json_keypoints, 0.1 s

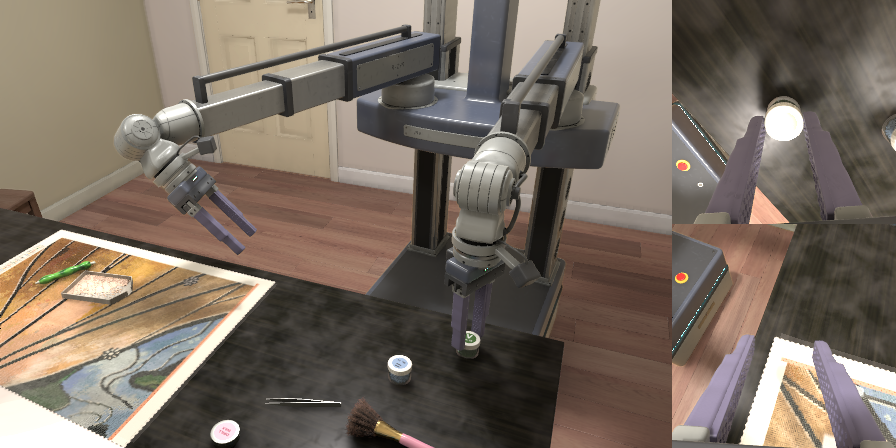R 689 -202 741, -21 64 -74, 95 31 0, 50. L 684 201 679, 0 0 -100, 92 -38 0, 32. Camera 1317 359 1227, -75 -44 -49, -49 87 -4
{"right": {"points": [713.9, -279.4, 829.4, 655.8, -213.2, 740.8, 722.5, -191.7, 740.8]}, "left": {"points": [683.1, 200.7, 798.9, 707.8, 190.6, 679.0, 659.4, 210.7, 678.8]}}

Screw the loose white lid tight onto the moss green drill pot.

{"right": {"points": [714.4, -279.6, 829.3, 656.2, -213.4, 740.7, 722.9, -191.9, 740.7]}, "left": {"points": [683.0, 201.1, 798.0, 692.8, 198.0, 678.0, 674.3, 205.8, 678.0]}}
